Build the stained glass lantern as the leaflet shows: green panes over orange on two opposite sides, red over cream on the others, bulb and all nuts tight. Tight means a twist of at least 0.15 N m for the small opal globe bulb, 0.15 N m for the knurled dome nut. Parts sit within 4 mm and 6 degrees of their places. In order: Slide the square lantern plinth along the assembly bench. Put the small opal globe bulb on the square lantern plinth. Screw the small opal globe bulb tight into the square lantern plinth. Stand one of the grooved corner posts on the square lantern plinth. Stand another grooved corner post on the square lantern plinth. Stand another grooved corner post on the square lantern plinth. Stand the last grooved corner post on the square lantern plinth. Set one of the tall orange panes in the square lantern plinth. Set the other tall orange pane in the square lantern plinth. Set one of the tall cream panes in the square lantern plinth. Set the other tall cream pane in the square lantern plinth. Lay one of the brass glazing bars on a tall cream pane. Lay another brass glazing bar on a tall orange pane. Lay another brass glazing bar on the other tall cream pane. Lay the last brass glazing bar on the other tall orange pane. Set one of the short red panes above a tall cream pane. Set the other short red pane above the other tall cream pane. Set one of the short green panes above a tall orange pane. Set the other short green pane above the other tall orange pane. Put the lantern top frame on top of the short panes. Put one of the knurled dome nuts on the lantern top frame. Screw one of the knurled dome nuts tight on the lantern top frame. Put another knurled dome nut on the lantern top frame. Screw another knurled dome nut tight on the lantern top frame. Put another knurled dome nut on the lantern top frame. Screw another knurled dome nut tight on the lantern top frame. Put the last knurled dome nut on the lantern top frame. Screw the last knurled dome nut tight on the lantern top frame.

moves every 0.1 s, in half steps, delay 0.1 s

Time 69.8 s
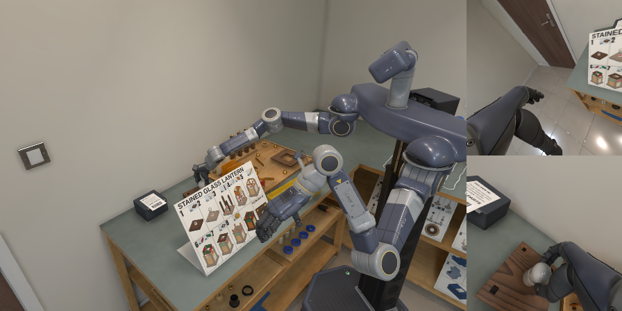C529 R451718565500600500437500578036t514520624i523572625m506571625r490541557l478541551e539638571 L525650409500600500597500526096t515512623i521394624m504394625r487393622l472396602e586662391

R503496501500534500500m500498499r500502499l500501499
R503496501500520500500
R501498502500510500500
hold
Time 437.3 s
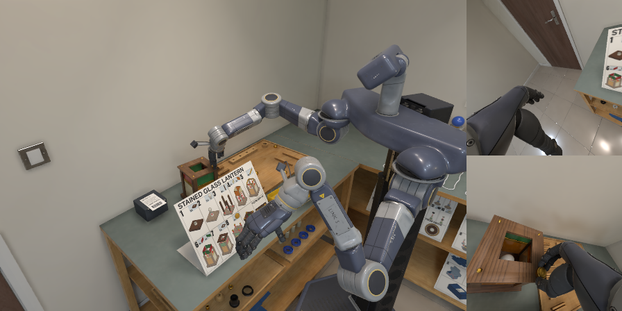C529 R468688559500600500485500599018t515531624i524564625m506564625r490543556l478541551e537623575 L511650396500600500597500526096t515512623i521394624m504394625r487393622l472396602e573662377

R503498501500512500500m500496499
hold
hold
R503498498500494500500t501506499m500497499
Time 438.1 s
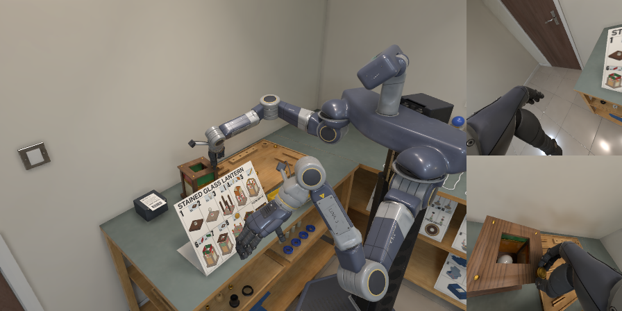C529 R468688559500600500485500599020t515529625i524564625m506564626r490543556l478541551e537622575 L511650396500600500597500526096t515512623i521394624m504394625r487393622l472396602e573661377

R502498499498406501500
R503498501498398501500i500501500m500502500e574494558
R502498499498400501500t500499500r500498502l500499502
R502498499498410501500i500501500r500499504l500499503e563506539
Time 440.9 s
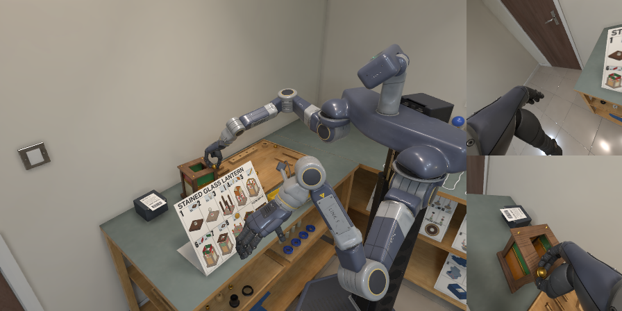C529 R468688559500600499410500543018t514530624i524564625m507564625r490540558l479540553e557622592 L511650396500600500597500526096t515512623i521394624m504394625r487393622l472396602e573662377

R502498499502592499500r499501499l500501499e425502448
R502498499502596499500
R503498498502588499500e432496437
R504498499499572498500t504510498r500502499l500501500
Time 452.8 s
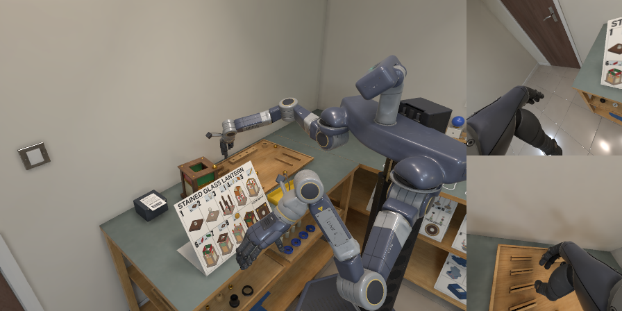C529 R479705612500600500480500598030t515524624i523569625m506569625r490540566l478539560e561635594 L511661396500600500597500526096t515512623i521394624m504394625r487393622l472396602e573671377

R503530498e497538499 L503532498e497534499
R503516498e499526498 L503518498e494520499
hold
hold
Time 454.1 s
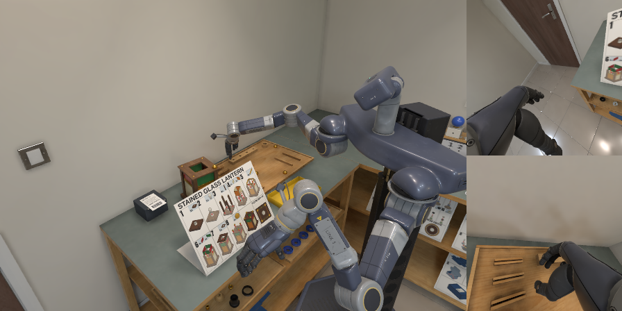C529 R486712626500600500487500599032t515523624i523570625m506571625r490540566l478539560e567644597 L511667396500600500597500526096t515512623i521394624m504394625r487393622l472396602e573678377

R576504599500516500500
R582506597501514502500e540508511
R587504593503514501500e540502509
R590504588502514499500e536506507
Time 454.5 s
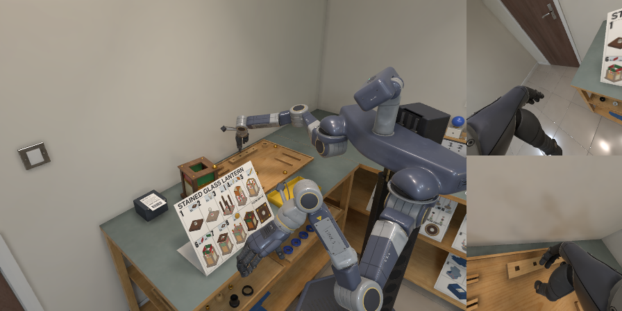C529 R501713649500600500498500600032t515523624i523570625m506571625r490540566l478539560e577646600 L511667396500600500597500526096t515512623i521394624m504394625r487393622l472396602e573678377

R592508584500514500500e538512505
R597508581501514502500e538512505
R601508576501514502500e537512504
R605510571502514499500e533516502
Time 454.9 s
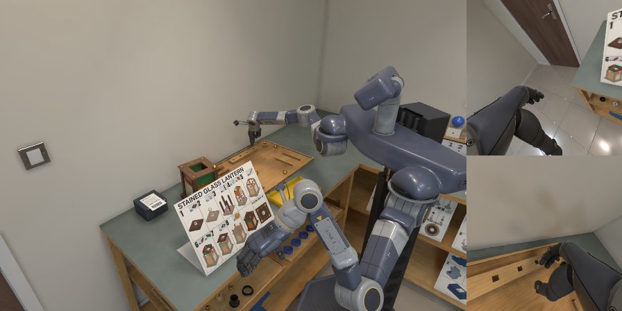C529 R519715666500600500508500600032t515523624i523570625m506571625r490540566l478539560e586647601 L511667396500600500597500526096t515512623i521394624m504394625r487393622l472396602e573678377

R606512565502514499500e532518500
R604516559501514502500e527518501
R596518550501512502500e522518500
R583518540502510499500e515516497
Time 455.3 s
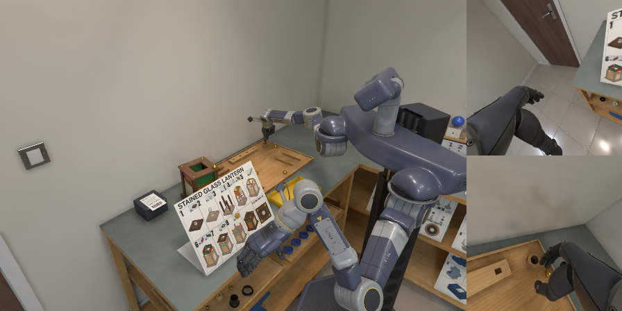C529 R541718682500600500519500598032t515523624i523570625m506571625r490540566l478539560e593651602 L511667396500600500597500526096t515512623i521394624m504394625r487393622l472396602e572679376

R560522524502508499500
R536520514
R516512506500502500500
R506502501
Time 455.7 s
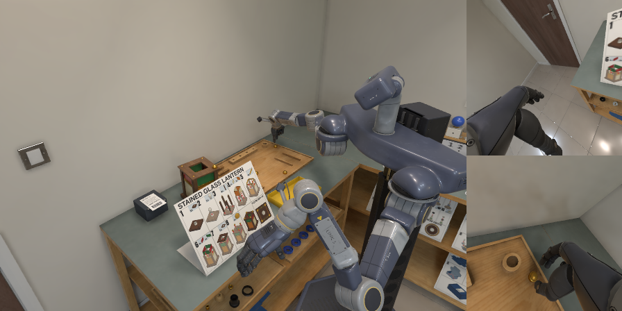C529 R557723691500600500525500597032t515523624i523570625m506571625r490540566l478539560e596655601 L511667396500600500597500526096t515512623i521394624m504394625r487393622l472396602e573678377

hold
hold
hold
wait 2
R501508497t501502500
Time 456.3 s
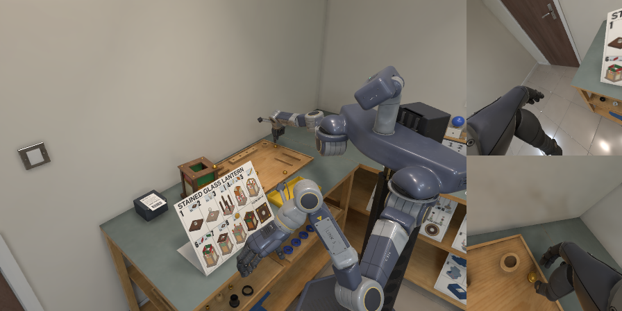C529 R558724691500600500526500597032t515523624i523570625m506571625r490540566l478539560e595655601 L511667396500600500597500526096t515512623i521394624m504394625r487393622l472396602e573678377

R502518496t501507499i500498500m500498500r500500498l500500498
R502524496t500502500i501500500m500500501r500501500l501500500
R502522496t500505499i500498500m500498500r500500499l501500499
R502520496t500497500i500500501m500499500r500500501l500500501
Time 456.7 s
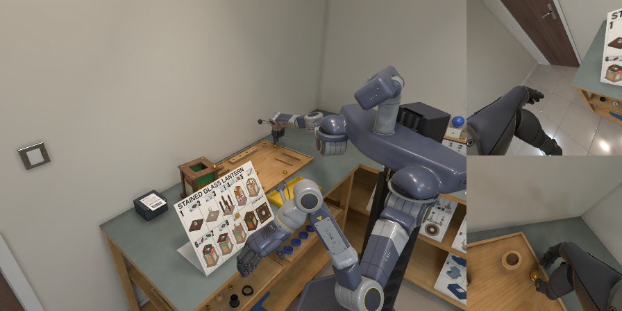C529 R558727691500600500526500597027t515528624i524569625m506570625r490540565l479539559e595657601 L511667396500600500597500526096t515512623i521394624m504394625r487393622l472396602e573678377

R503518498t500497501m500499500
R502514496t500496501i500501500
R501510494
R500506493
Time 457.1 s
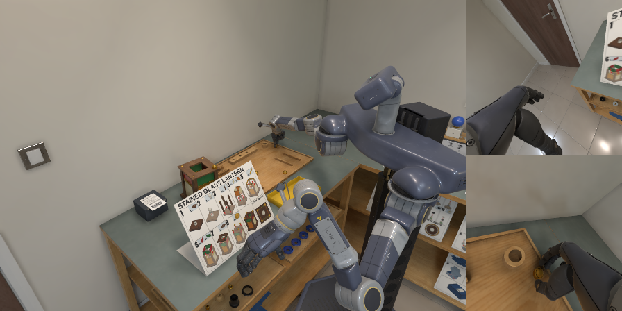C529 R558731690500600500526500597029t515525624i524569626m506569625r490540566l478539559e594660601 L511667396500600500597500526096t515512623i521394624m504394625r487393622l472396602e573678377

R500502490
R502502492
R503504493t500505500i500496500
R500508493i500498500
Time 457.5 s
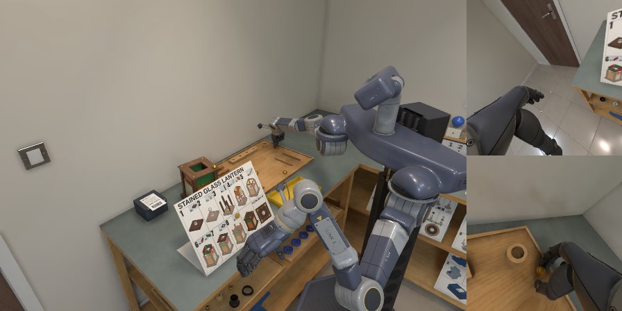C529 R557733689500600501526499597030t515524624i524570625m506569625r490540566l478539560e595660601 L511667396500600500597500526096t515512623i521394624m504394625r487393622l472396602e573678377

R500510493t500505500i500501500
Rt500501500i500499500
Rt500504499i500497499m500497499r500500499l501500499
R502500499t501508498i499494499m500495499r500500497l501500497
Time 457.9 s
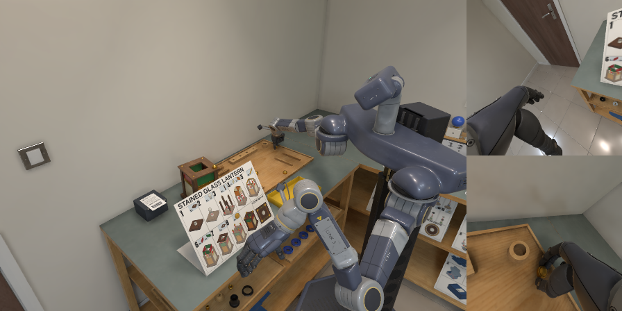C529 R557734688500600500526500597024t515529624i524569625m506569625r490540566l478539560e596661601 L511667396500600500597500526096t515512623i521394624m504394625r487393622l472396602e573678377

Rt501510497i499494499m500494498
Rr500500497l501500497
Ri500495499r500500497l501500497
Rt500506498i500496499
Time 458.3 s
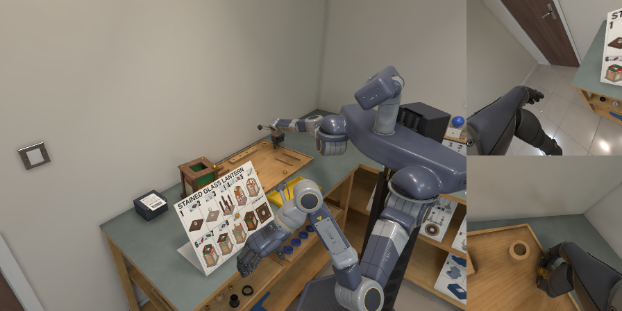C529 R557735688500600500526500597018t515532624i523565625m506567625r490540563l479539557e595661600 L511667396500600500597500526096t515512623i521394624m504394625r487393622l472396602e573678377

Rt500505499i500497500m500497500r500500497l500500498
Rr500500497l500501498
hold
R502498499r500501498
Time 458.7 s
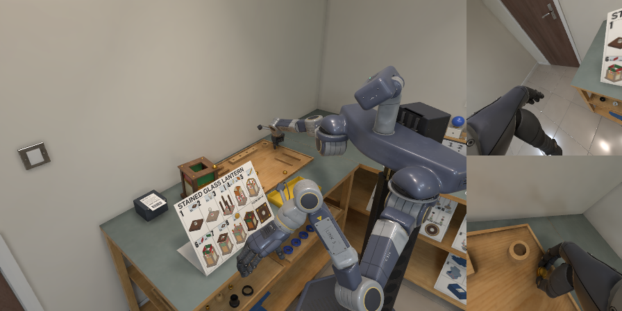C529 R557735688500600500526500597019t515531624i524564625m506566625r491540559l479539554e596661601 L511667396500600500597500526096t515512623i521394624m504394625r487393622l472396602e573678377

R502494499l500501499e497490502 L503494501
R502484499t501507499i499496499m500496499r499501499e498480501 L503484501e498484501
R502472499e500474500 L503472498e500474500
R503462498e500466500 L503464498e500464500
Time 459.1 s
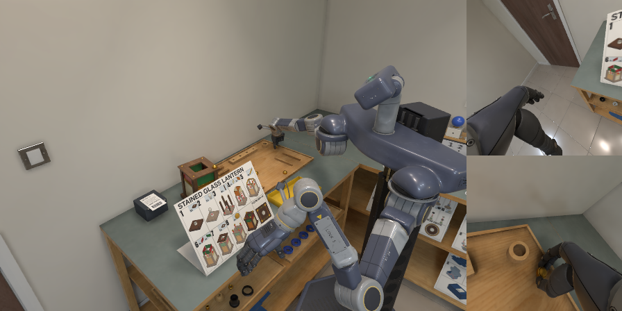C529 R557733688500600500526500597019t515532624i524564626m506566625r490541557l479541552e595659601 L511665396500600500597500526096t515512623i521394624m504394625r487393622l472396602e572677377

R503454498r500502499l500501499e500460500 L503456498e497458499
R502448499e501456502 L503450498e496452501
R502450499e500458500 L502452499e496454501
R502454499e500460500 L502458499e498458501
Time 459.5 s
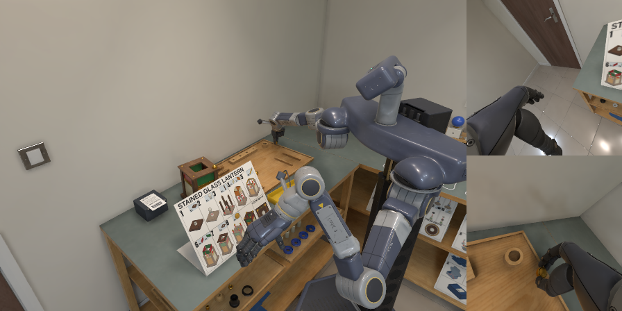C529 R557725688500600500526500597019t515531624i523564626m506566625r490542557l478541552e596650601 L511657396500600500597500526096t515512623i521394624m504394625r487393622l472396602e572668376

R503458498e498460501 L503460498e498460501
R503460498e497462499 L503462498e500464500
R503458501e497462499 L503460498e500462500
R502460499e497462499 L503462498e500462500
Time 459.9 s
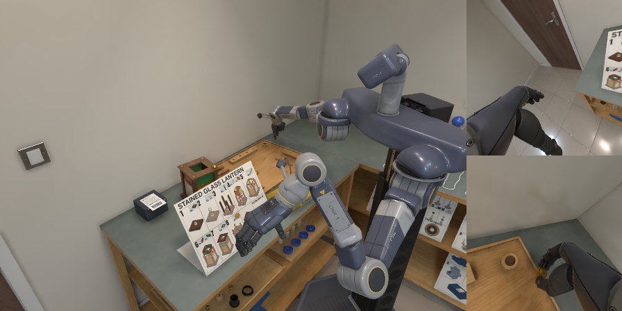C529 R557716688500600500526500597019t515531624i523564626m506566625r490543556l478542551e596641601 L511647396500600500597500526096t515512623i521394624m504394625r487393622l472396602e572659376

R502462499e497464499 L503464498e500464500
R503462498e500464500 L502464499e501464502
R503460498e499462498 L502460499e499460503
R502456499e497458499 L503458498e501458502
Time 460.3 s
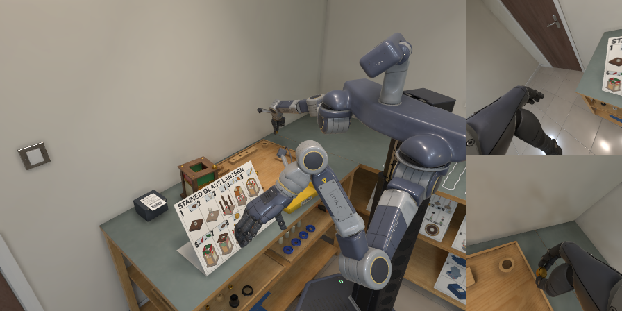C529 R557706688500600500526500597019t515531624i523564626m506566625r490543556l478542551e596633601 L511638396500600500597500526096t515512623i521394624m504394625r487393622l472396602e572650376

R502454499e497456499 L503456498e500456500
R503456498e498456501 L503456498e500458500
R503456498e500458500 L503456498e498458501
R502456499e500460500 L503458498e498458501
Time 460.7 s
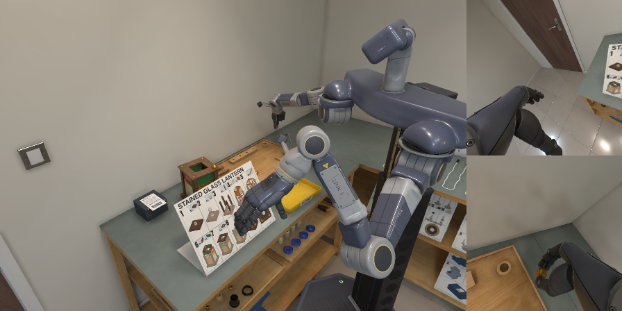C529 R557698688500600500526500597019t515531624i523564626m506566625r490543556l478542551e596623601 L511630396500600500597500526096t515512623i521394624m504394625r487393622l472396602e572641376

R502458499e497462499 L502460499e500460500
R502458499e497460499 L503460501e500460500
R503458498e498460501 L503462498e500462500
R503464498e497466499 L503466498e501466502
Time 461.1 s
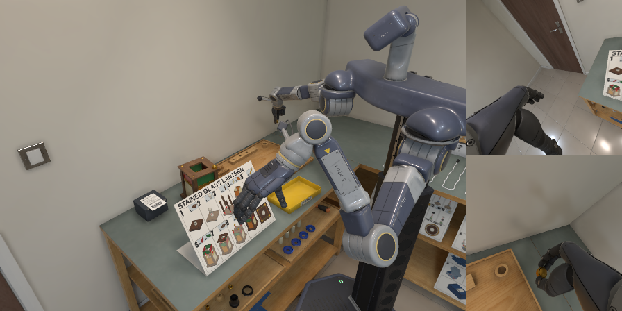C529 R557688688500600500526500597019t515531624i523564626m506566625r490543556l478542551e596614601 L511620396500600500597500526096t515512623i521394624m504394625r487393622l472396602e572632376

R503474498e494470499 L503474498e506472501
R502484499e494482499 L503486498e506484501
hold
hold
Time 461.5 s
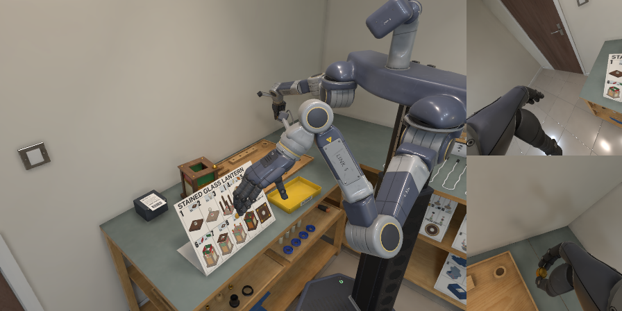C529 R557682688500600500526500597019t515531624i523564626m506566625r490543556l478542551e595608601 L511614396500600500597500526096t515512623i521394624m504394625r487393622l472396602e573626377

hold
hold
hold
B502501499
B508506496
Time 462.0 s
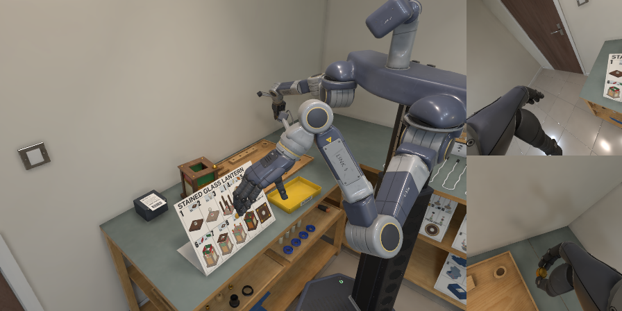C529 R557682688500600500526500597019t515531624i523564626m506566625r490543556l478542551e595608601 L511614396500600500597500526096t515512623i521394624m504394625r487393622l472396602e573626376

B517512492
B526519488
B535525484
B542530481
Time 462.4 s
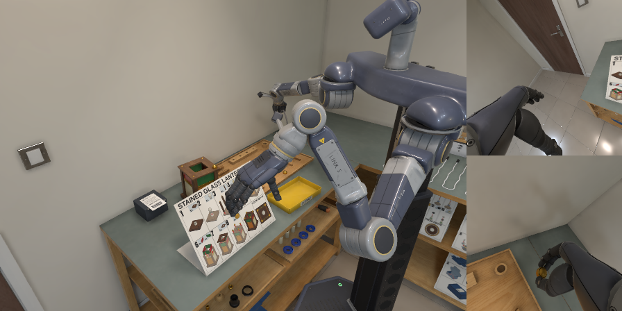C529 R558683685500600500527500596019t515531624i523564626m506566625r490543556l478542551e593608595 L506613394500600500597500524096t515512623i521394624m504394625r487393622l472396602e565626371

R498496494500500500500 B547533478
B550535476
B552536475
B552536476
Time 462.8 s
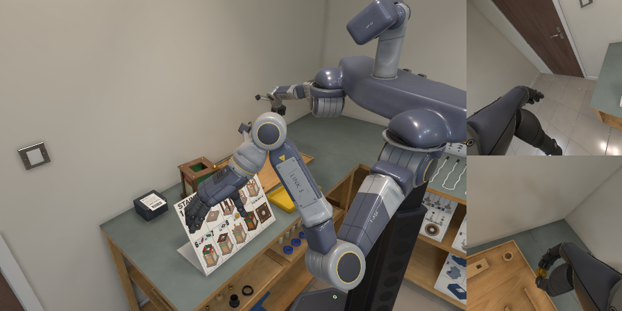C529 R554682668500600500534500594019t515531624i523564626m506566625r490543556l478542551e584608578 L482614381500600500599500517096t515512623i521394624m504394625r487393622l472396602e542626357

B551535476
Rt500507498 L504498499 B547533478
B542529480
B535524484
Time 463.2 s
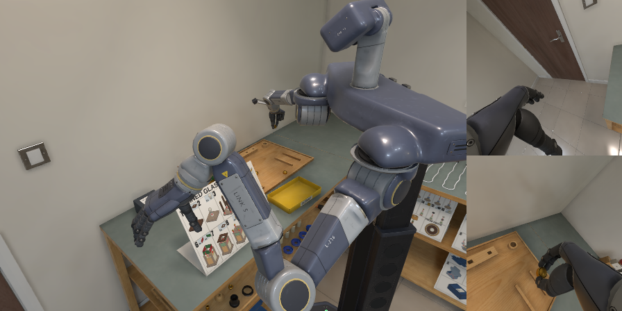C529 R550682652500600500541500591019t515531624i523564626m506566625r490543556l478542551e574608560 L457615372500600500600500510096t515512623i521394624m504394625r487393622l472396602e515626343

B527519487
B518513492
B508506496
hold
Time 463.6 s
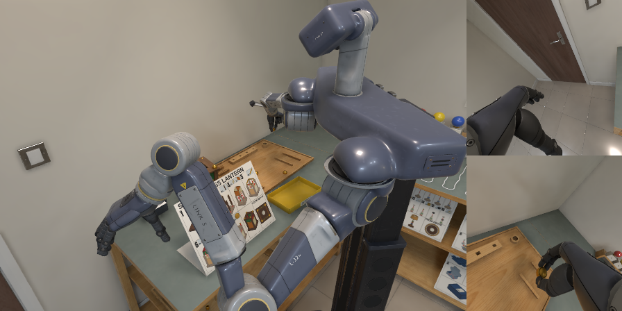C529 R547682644500600500545500590018t515531624i523564626m506566625r490543556l478542551e567608551 L442615367501600500600499506096t515512623i521394624m504394625r487393622l472396602e500626336

hold
hold
hold
hold
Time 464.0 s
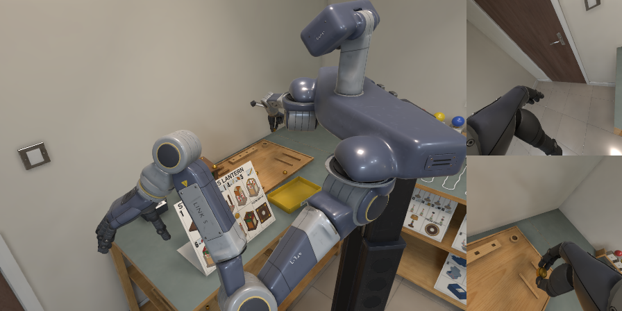C529 R548683644500600500545500589018t515532624i523564626m506566625r490543556l478542551e567608551 L444614368500600500600500506096t515512623i521394624m504394625r487393622l472396602e499626336

hold
hold
hold
hold
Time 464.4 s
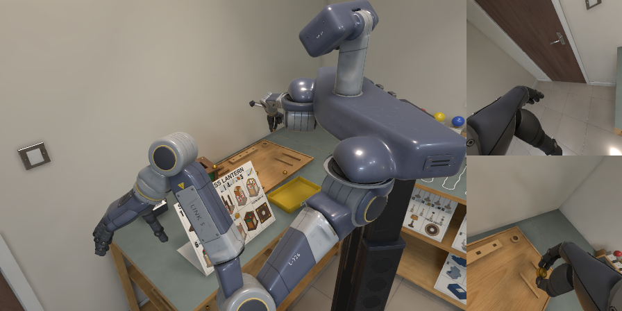C529 R547682644500600500545500590018t515531624i523564626m506566625r490543556l478542551e567608551 L442614367500600500600500506096t515512623i521394624m504394625r487393622l472396602e499626336

R479496496500490500500
R449494490500478500500
R420490485500464500500
R402490481500454500500
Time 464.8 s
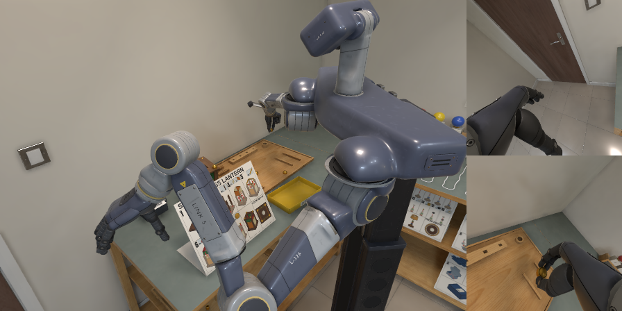C529 R544682643500600500540500592018t515532624i523564626m506566625r490543556l478542551e567608551 L443614368500600500600500506096t515512623i521394624m504394625r487393622l472396602e499626336

R386490475501448501500e489492503
R380490466500444500500e485492505
R380488461500444500500e482500505
R379488456499442501500i500496499e479504502
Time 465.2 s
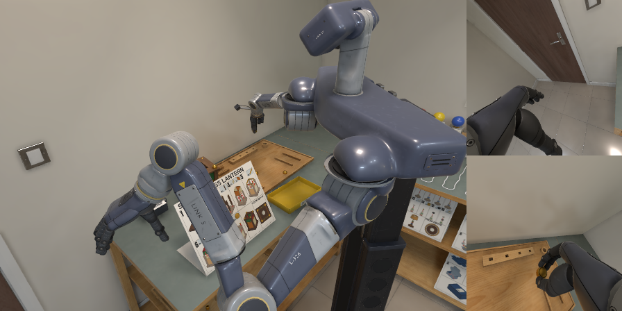C529 R517680637501600500499500600018t515532624i523564626m506566625r490543556l478542551e565606551 L443614367500600500600500506096t515512623i521394624m504394625r487393622l472396602e499626336

R381488451500442503500e473508505
R384490445501442501500e473506502
R388492438500442500500
R391490435499442501500t501508498
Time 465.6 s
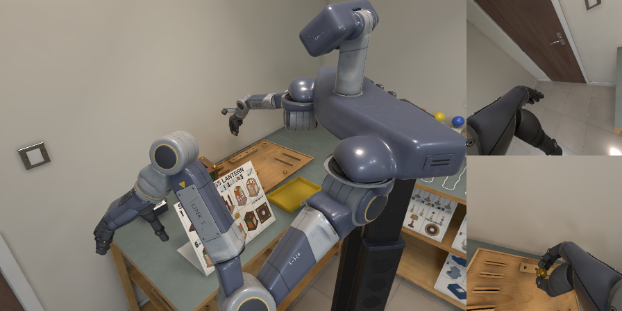C529 R491678627500600500456500590018t515532624i524564626m506566625r490543556l478542551e559608552 L443614367500600500600500506096t515512623i521394624m504394625r487393622l472396602e499626336

R394492429499440501500
R398492425500440500500m500495498e453514500
R400492419501440501500r500501499e450510500
R403494416501440501500t501510497i499495498
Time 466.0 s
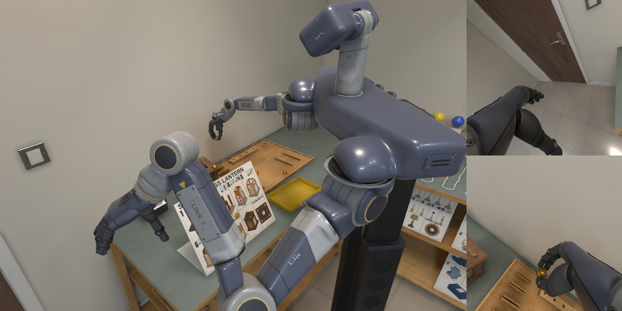C529 R466677611501600500421501562018t515532624i524564626m506566625r490543556l478542551e551611552 L443614367500600500600500506096t515512623i521394624m504394625r487393622l472396602e499626336

R409496410500440500500
R413496406499440501500t501511497i499494498m499494498 L503500497
R417498402499438501500
R421500400500440500500e426506482
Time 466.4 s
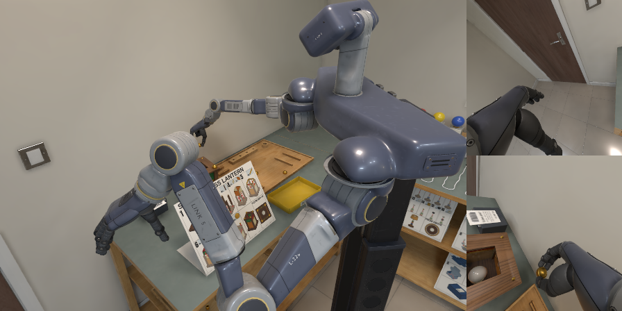C529 R446676591500600500402500520018t515532624i524563625m506566625r490543556l478542551e538615550 L443614367500600500600500506096t515512623i521394624m504394625r487393622l472396602e499626336

R433504405500446500500t501509497i499495499m500495498e432502479
R447506416500452500500t501508498i499496499m500496499e437506476
R466512440500466500500e451508479
R481516462500480500500t501508498
